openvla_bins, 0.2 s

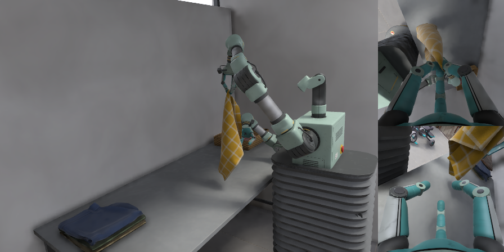R 336 103 1677, -26 62 -74, -95 -2 31, 50, tips 0 -33 147, 28 17 147, -28 16 147. L 212 -183 1434, -5 92 39, -93 -18 31, 0, tips 0 7 148, 4 -8 147, -5 -5 147. Base. Camera 1492, -8 -97 -24

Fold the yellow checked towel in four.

128 128 128 128 128 128 90 128 128 128 128 128 128 128 128 128 128 128 128 128 128 128 98 128 128 128 128 128 128 128 128 128 128 128 128
